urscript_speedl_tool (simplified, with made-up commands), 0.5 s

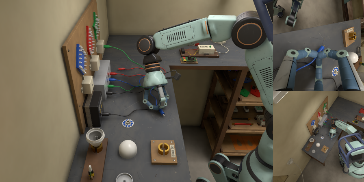R 92 585 653, 18 80 -58, -71 -31 -64, 1, tips 0 -11 133, 6 2 131, -7 6 133. Base. Camera 1452, 0 60 80, 100 0 0

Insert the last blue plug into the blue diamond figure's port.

speedl(in_tool([0.026, 0.032, -0.057, -0.19, -0.09, 0.27]), a=5)
rq_move(255)
set_thumb([0.000, 0.007, -0.003])
set_index([-0.009, -0.005, -0.006])
set_middle([0.008, -0.005, -0.006])
set_base([0.000, 0.000, 0.000])
